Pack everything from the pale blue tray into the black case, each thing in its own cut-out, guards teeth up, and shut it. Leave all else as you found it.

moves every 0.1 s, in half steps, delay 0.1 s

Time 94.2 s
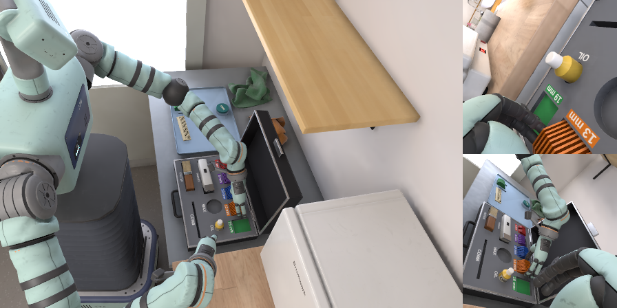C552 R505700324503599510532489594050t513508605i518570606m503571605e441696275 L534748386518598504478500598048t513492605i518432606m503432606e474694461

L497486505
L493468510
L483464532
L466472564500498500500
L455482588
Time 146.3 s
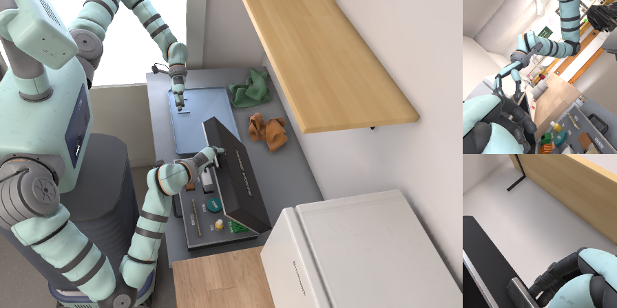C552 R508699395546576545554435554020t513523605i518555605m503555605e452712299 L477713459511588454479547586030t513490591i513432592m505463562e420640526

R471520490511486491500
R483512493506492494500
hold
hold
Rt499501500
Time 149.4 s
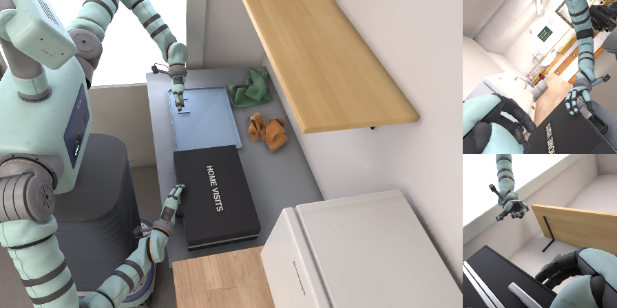C552 R484745391531554578519416551056t513507604i518576605m504576605e432714287 L477713459511588454479547586030t513490591i513432592m505463562e420641526

R492482476i499500501
R483484454499500502500i500502500m500502500
R476472443i500503500
R476452443m500502499
R476434445
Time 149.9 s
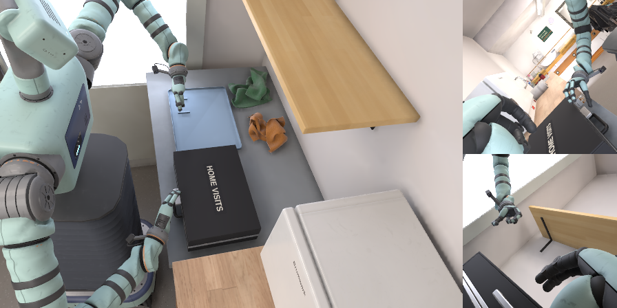C552 R479738379530556577520417552064t513501604i517578606m504577606e427705276 L477713459511588454479547586030t513490591i513432592m505463562e420641526

R478420447m500501500
R480414448
R480416451
R482430459
R486448471
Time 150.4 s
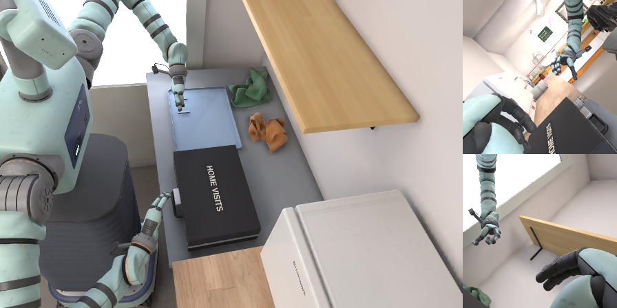C552 R475718366530556577520417553065t513501604i517578606m504578606e421688265 L477713459511588454479547586030t513490591i513432592m505463562e420641526

R491468484
hold
R498496499
hold
hold
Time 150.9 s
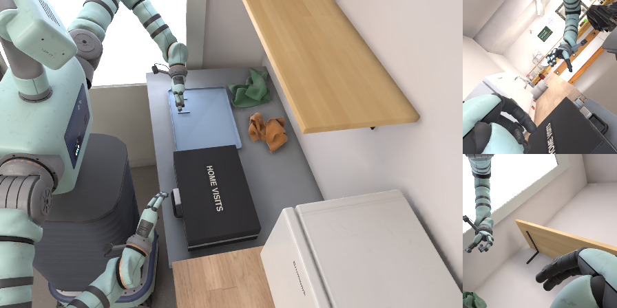C552 R473713363530556577520417552065t513501604i517578606m504578606e418681262 L478713459511588454479547586030t513490591i513432592m505463562e420641526

hold
hold
hold
hold
hold
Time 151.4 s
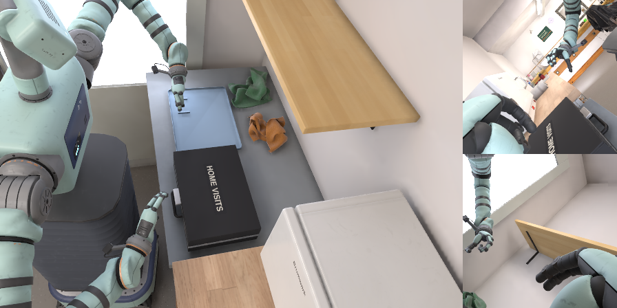C552 R473713363530556577520417552065t513501604i517578606m504578606e418681262 L477713459511588454479547586030t513490591i513432592m505463562e420641526

hold
hold
hold
hold
hold
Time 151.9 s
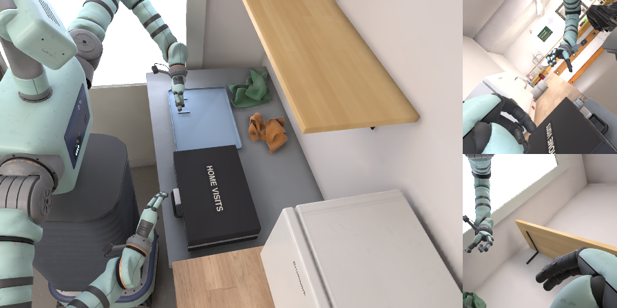C552 R473713363530556577520417552065t513501604i517578606m504578606e418681262 L477713459511588454479547586030t513490591i513432592m505463562e420641526

done
